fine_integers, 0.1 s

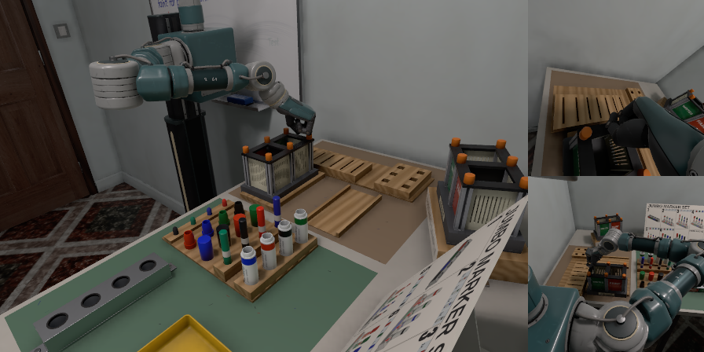R 479 -9 120, -5 6 -100, 64 77 2, 0, tips 35 65 102, 20 42 63, 5 40 64, -10 38 58, -22 38 54. Base. Camera 1055 -723 490, -64 62 -46, 72 69 -8
47915,-862,12027,-10394,-28895,-642,0,3498,6496,10219,2014,4191,6320,518,3991,6368,-1002,3784,5834,-2210,3767,5438,0,0,0

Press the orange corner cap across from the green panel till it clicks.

47719,-1032,10962,-10390,-28828,-534,0,3464,6510,10206,2025,4135,6390,520,4035,6356,-1008,3730,5879,-2186,3777,5436,16,3,-2
